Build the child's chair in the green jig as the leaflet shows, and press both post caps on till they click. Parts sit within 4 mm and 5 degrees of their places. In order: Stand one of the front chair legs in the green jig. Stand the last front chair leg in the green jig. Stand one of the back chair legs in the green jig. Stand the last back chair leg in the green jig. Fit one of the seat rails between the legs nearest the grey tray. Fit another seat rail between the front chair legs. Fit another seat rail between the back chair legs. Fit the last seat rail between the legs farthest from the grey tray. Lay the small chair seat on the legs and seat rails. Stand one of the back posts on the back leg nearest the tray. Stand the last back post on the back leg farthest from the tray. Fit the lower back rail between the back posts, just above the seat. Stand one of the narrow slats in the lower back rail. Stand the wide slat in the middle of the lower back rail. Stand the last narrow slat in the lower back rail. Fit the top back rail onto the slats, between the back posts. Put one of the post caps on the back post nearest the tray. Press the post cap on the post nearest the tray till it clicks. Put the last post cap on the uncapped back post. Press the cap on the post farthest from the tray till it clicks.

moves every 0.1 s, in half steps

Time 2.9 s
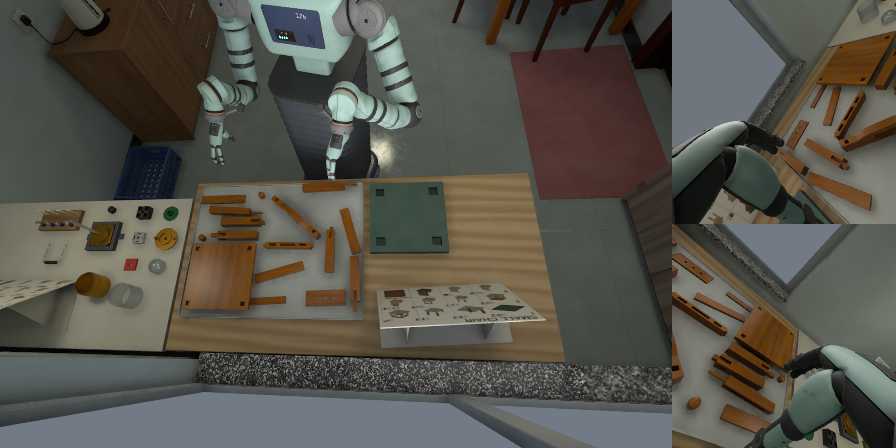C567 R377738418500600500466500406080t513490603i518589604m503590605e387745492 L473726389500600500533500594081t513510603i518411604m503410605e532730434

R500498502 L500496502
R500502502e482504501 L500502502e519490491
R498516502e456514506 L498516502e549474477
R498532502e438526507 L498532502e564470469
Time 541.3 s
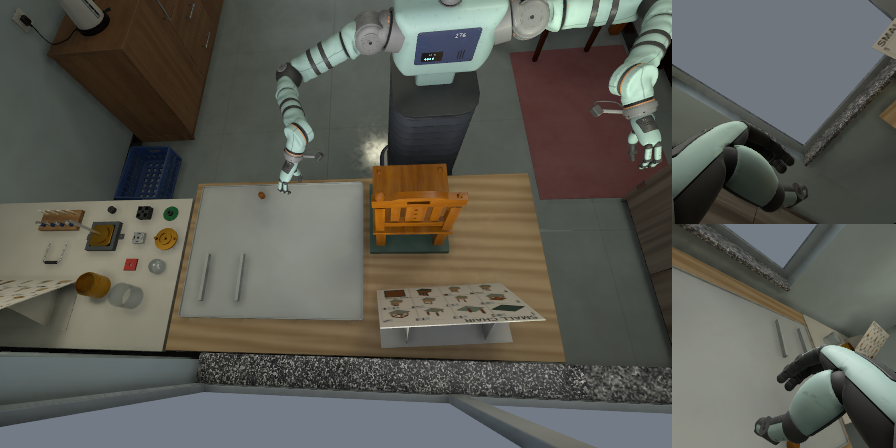C567 R432755389502600499429501430043t513511605i517567606m503567605e433723479 L669711364522590461488542590023t513478605i517443605m504443605e695680466

R486506508500506500500
R469516515500512500500
R451526522500518500500
R434538529501526502500
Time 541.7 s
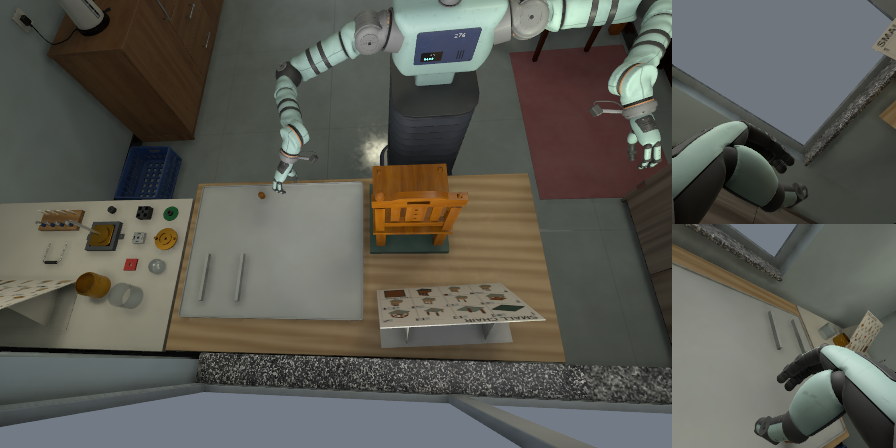C567 R425759392503600499423501436043t513511605i517567606m503567605e433723482 L669711364522590461488542590023t513478605i517443605m504443605e695680466

R421546534501532502500
R413550536501536502500
R410554539501536502500
R410554539501536502500
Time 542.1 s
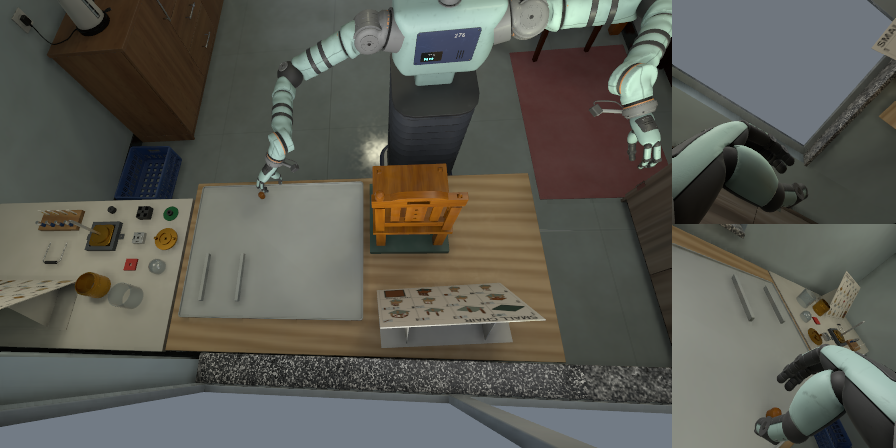C567 R407771400502600499409501458043t513511605i517567606m503567605e434726485 L668711364522590461488542590023t513478605i517443605m504443605e695680466

R414550537502534504500
R419548535502532504500
R438548528499526503500
R458546519499518503500
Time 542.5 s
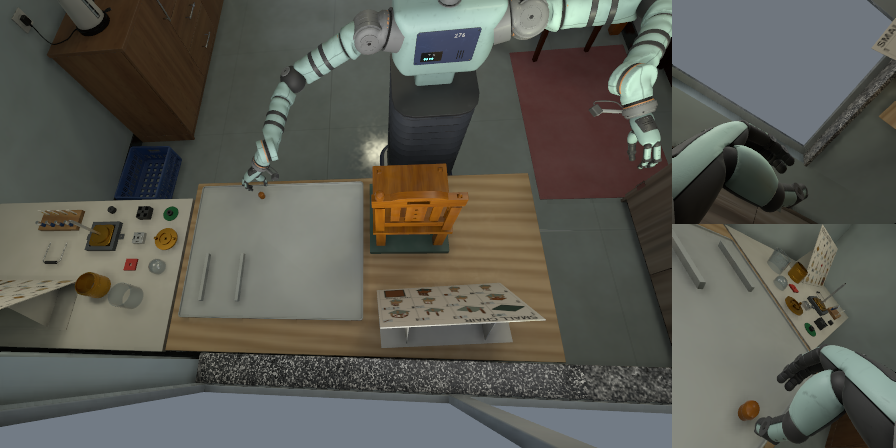C567 R389782407501600500402501480043t513511605i517567606m503567605e436730483 L668711364522590461488542590023t513478605i517443605m504443605e695680466

R479536511
R494526502501502502500
R501514502
R503502501
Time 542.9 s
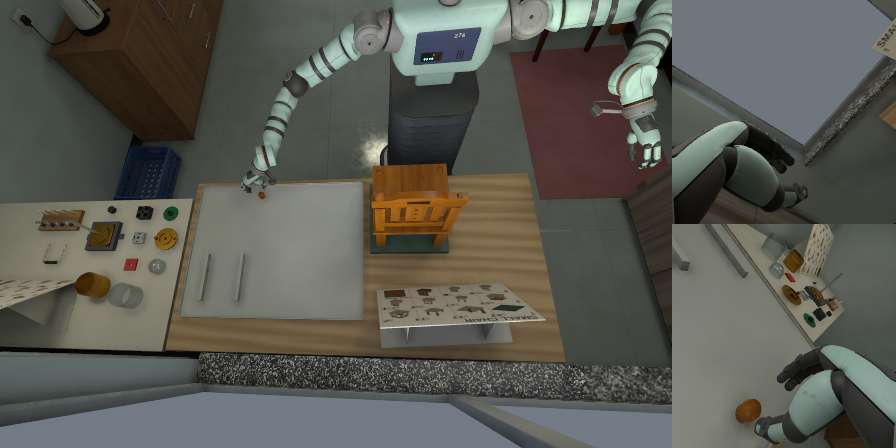C567 R386789408500600500401500484043t513511605i517567606m503567605e437733481 L668711364522590461488542590023t513478605i517443605m504443605e695680466

hold
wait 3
R503496501
R504496500
hold
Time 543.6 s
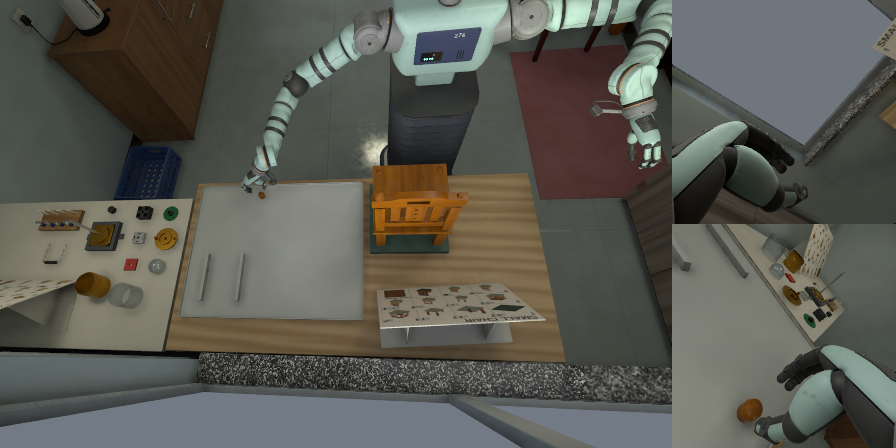C567 R387789408500600500401500484043t513511605i517567606m503567605e437733481 L668711364522590461488542590023t513478605i517443605m504443605e695680466

hold
R503508501
R501520502500502500500
R501528502
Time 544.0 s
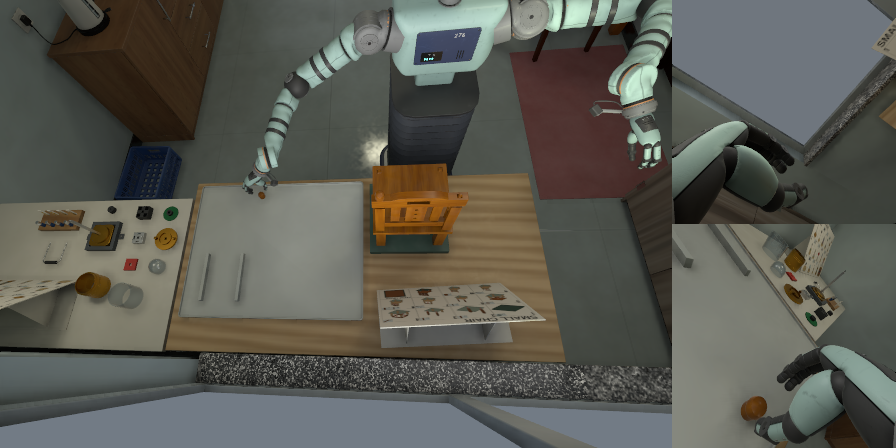C567 R387792408500600500401500485043t513511605i517567606m503567605e438734480 L669711364522590461488542590023t513478605i517443605m504443605e695680466

R501534502
R501530502
R501524502
R501518502
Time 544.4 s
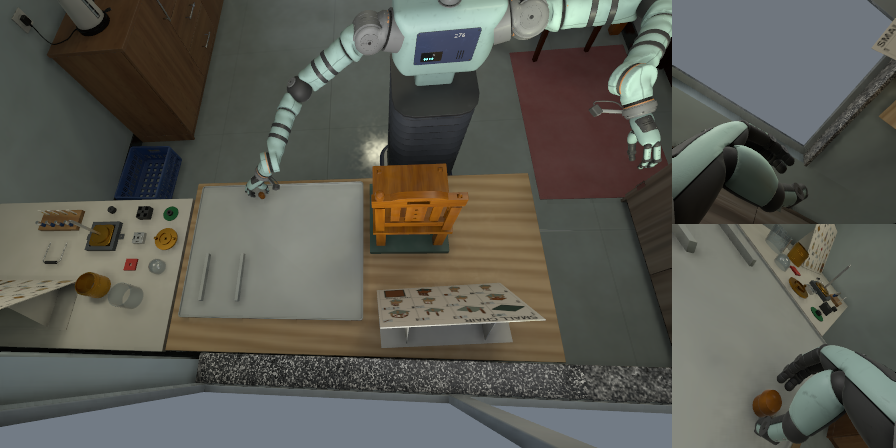C567 R387799408500600500401500485043t513511605i517567606m503567605e440737478 L668711364522590461488542590023t513478605i517443605m504443605e695680466

R501512502
hold
hold
hold
Rt500506500i500495500m500495500
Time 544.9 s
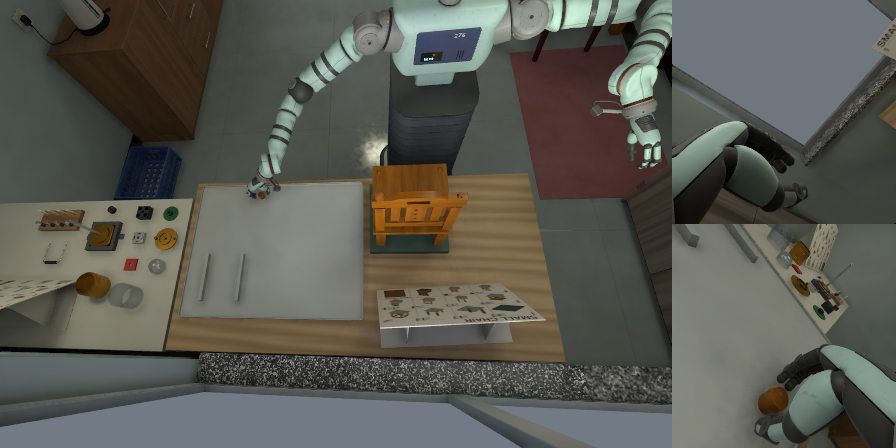C567 R387801408500600500401500485043t513512605i517567606m503567605e440738477 L668711364522590461488542590023t513478605i517443605m504443605e695680466

hold
Ri500495500m500495500
Rt500504500i500494500m500495500
Rt500504500i500494500m500495500
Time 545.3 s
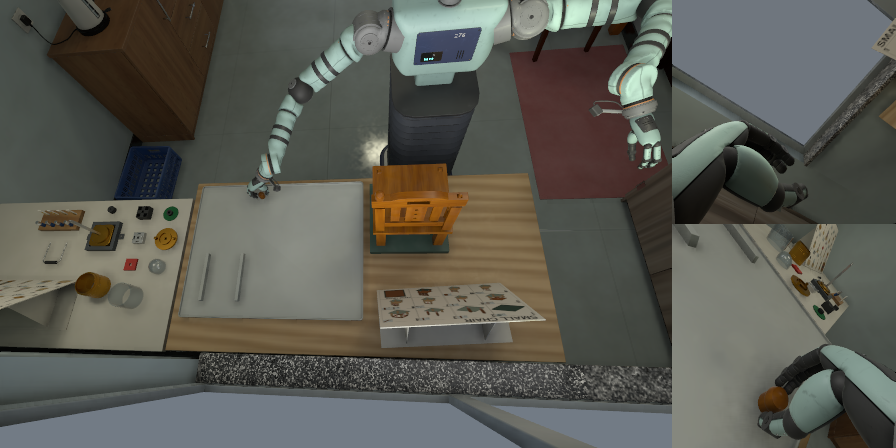C567 R387801408500600500401500485030t513518605i517560606m503561605e440738477 L668711364522590461488542590023t513478605i517443605m504443605e695680466

Rt500504500i500494500m500495500
Rt500504500i500493500m500495500
Rt500504500i500493500m500495500
Rt499500500i500498500m500495500
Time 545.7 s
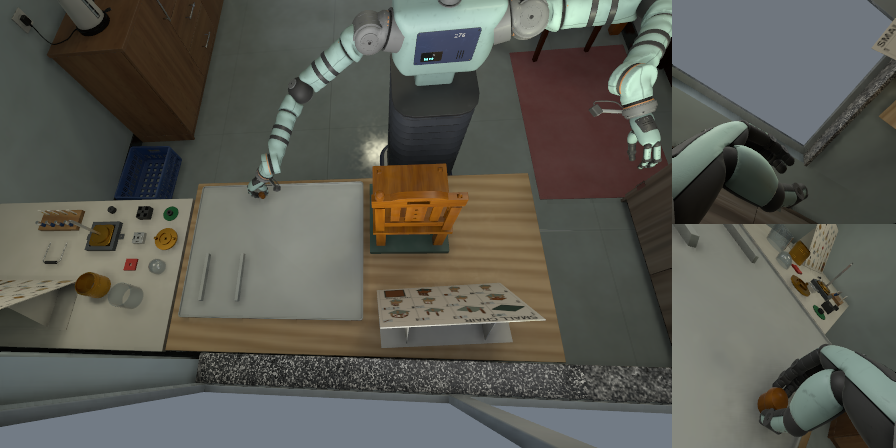C567 R387801408500600500401500485022t513520605i517555606m503555605e440738477 L668711364522590461488542590023t513478605i517443605m504443605e695680466

Ri500499499m500495500
Rt500502500i500498499m500499500
Rt501508498i500493498
Rt501513497i500490498m500499499
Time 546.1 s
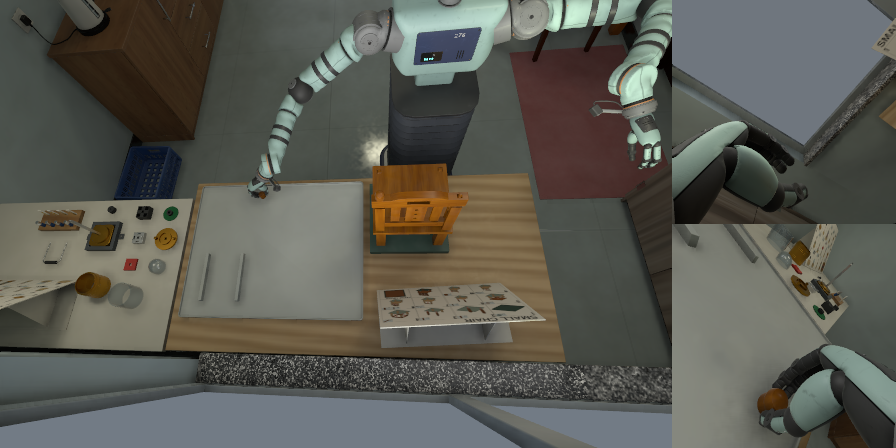C567 R387801408500600500401500485021t513520605i518554606m503554606e440738477 L668711364522590461488542590023t513478605i517443605m504443605e695680466

Rt501514496m500497498
Rt501512497i499490497
Ri499490497
hold
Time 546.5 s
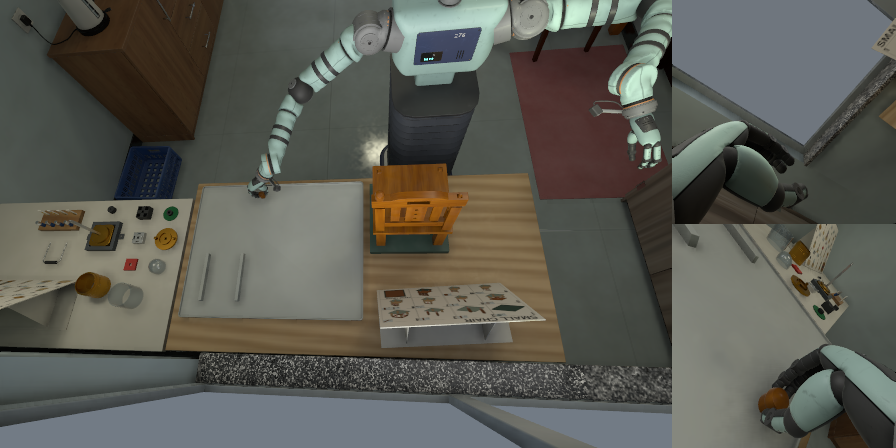C567 R387801408500600500401500485019t512521604i518553606m503553605e440738477 L668711364522590461488542590023t513478605i517443605m504443605e695680466

Rt502512497
hold
R501488502t502513497i500490497m500497499
R501472502
R506448504498498501500i499489497
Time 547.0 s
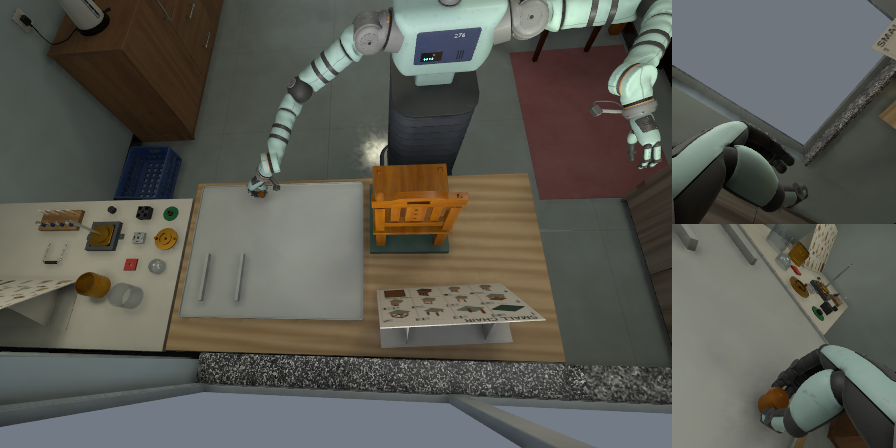C567 R387798408500600500401500485019t513521604i518553606m503553605e440737478 L668711364522590461488542590023t513478605i517443605m504443605e695680466

R517426504498494501500
R535418507500486500500
R563420511502476499500e476460553
R583422513502468499500
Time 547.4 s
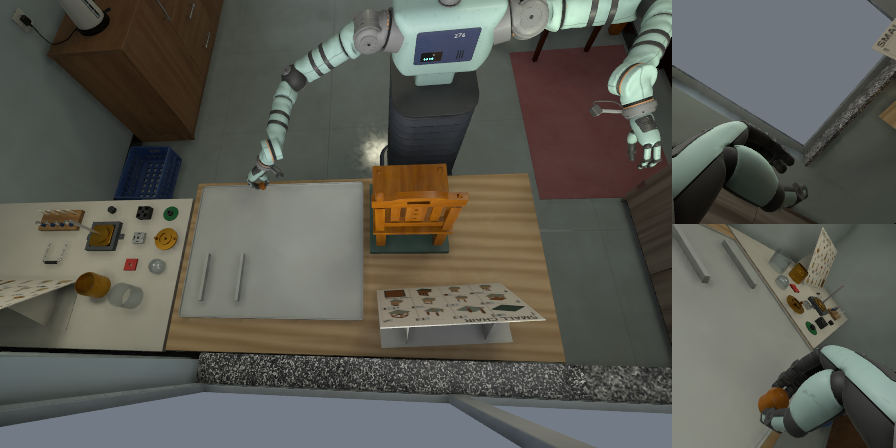C567 R395782409499600499403499474019t513521604i517553606m503553605e435730488 L668711364522590461488542590023t513478605i517443605m504443605e695680466

R591426512501464497500
R594430509501462497500
R596432506501460497500
R596434502501460497500
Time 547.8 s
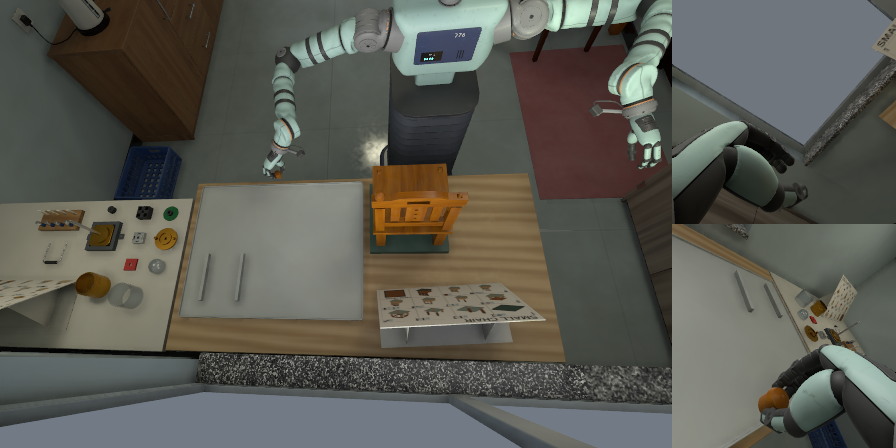C567 R413768411499600499413499451019t513521604i517553606m503553605e432721498 L669711364522590461488542590023t513478605i517443605m504443605e695681466

R594434498501460497500
R595434496501460497500
R598436490501460497500
R597436484499460498500
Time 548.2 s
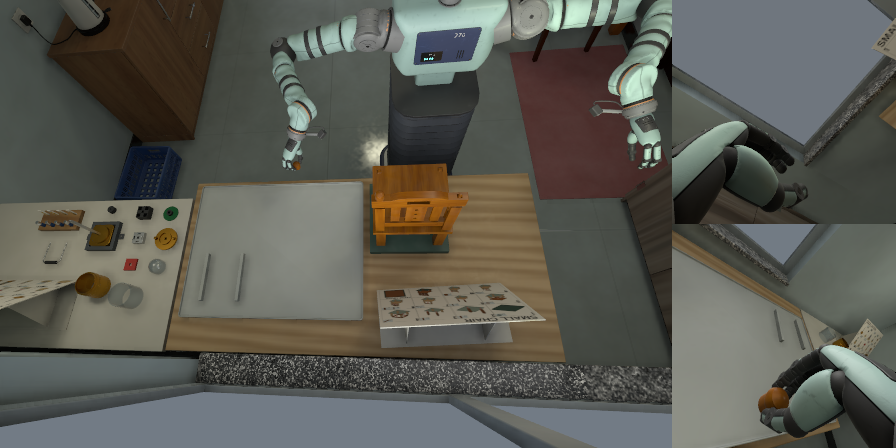C567 R434754410499600500431499427019t513521604i517553606m503553605e430713498 L669711364522590461488542590023t513478605i517443605m504443605e695681466

R596438480499460498500
R597438478501460497500
R596438476501460497500e496458448
R596440471499460498500e502466436
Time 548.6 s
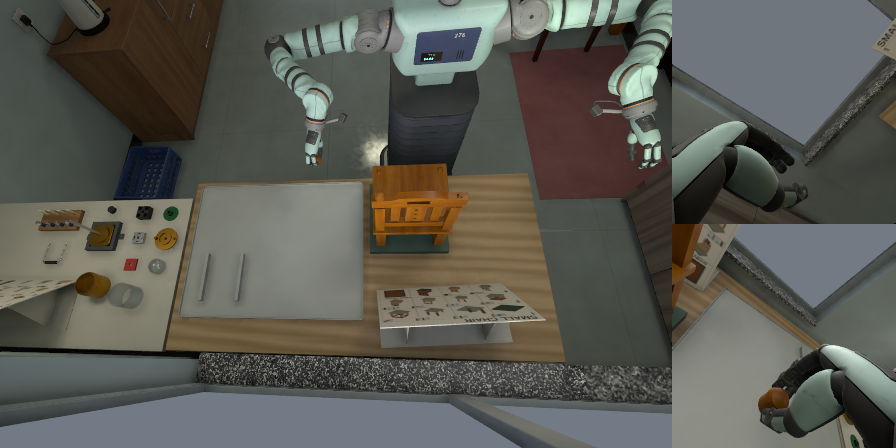C567 R458740404500600500459500409019t513521604i517553606m503553605e428703489 L669711364522590461488542590023t513478605i517443605m504443605e695681466

R596440470499460498500e503476434
R595440468499460498500e508490425
R596442465499460498500e516508411
R595442463499460498500e523516404
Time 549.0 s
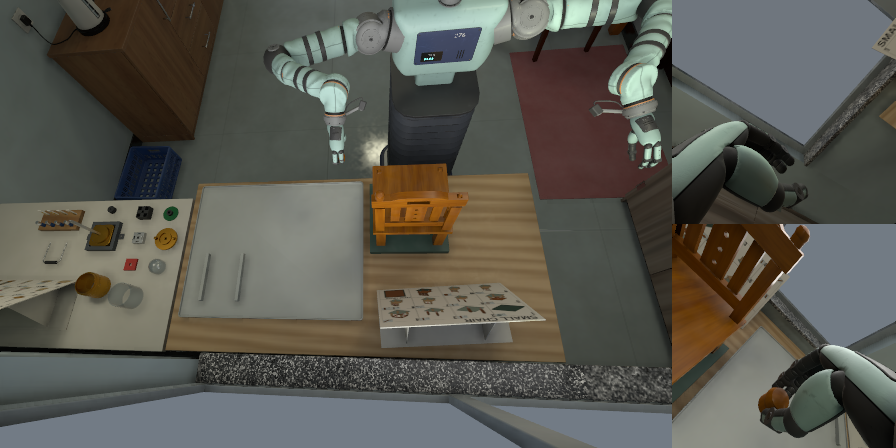C567 R479728397499600500488500401019t513521604i517553606m503553605e431700472 L669711364522589461488542590023t513478605i517443605m504443605e695680466

R596444461499460498500e534518398
R595444459499460498500e544512396
R595446457499460498500e552506399
R594448455499460498500e559504402
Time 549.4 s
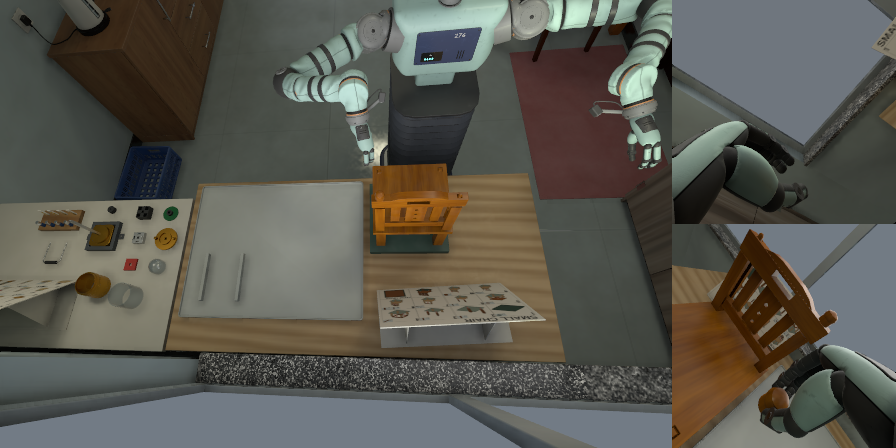C567 R499716387500600500518500402019t513521604i517553606m503553605e440702449 L669711364522590462488542590023t513478605i517443605m504443605e695680466

R593448453499460498500e566500408
R592450449497460499500e575496413
R590450446497462499500e583494418
R589454442499464498500
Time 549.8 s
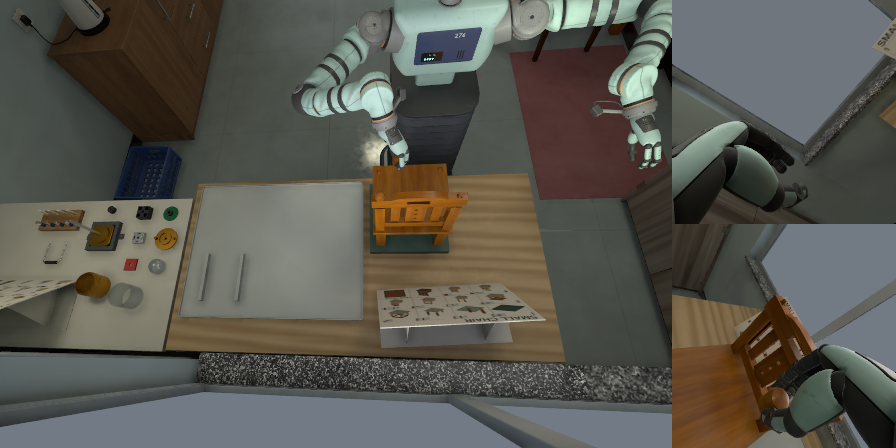C567 R520706375500600501546501411019t513521604i517553606m503553605e456701430 L669711364522590461488542590023t513478605i517443605m504443605e695680466

R587458438497464499500
R586458437497464497500
R584460435497464497500
R580462432497466499500
